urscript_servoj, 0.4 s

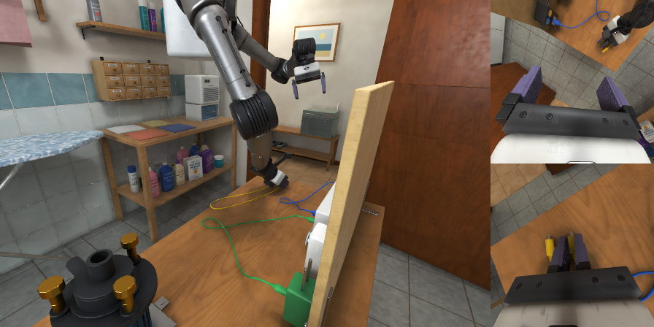R joints 32 28 -108 83 -42 -37 -76, 346 -71 23, 60 47 -65, 62 -79 0, 12. L joints 56 25 -71 120 -125 87 -20, 422 -2 394, 19 -33 -92, -94 20 -27, 94. Torso joints 580. Base. Camera 232 -956 462, -6 93 -37, 100 7 3
servoj([0.5604, 0.4964, -1.8790, 1.4500, -0.7360, -0.6468, -1.3209]) # right
rq_move(222) # right
servoj([0.9753, 0.4412, -1.2323, 2.0984, -2.1865, 1.5132, -0.3479]) # left
rq_move(0) # left
set_torso([0.580])
set_base([0.000, 0.000, 0.0000])

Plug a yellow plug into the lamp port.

servoj([0.6425, 0.5664, -1.9218, 1.6581, -0.6022, -0.7504, -1.4283]) # right
rq_move(254) # right
servoj([0.9776, 0.4406, -1.2307, 2.0996, -2.1837, 1.5157, -0.3467]) # left
set_torso([0.578])
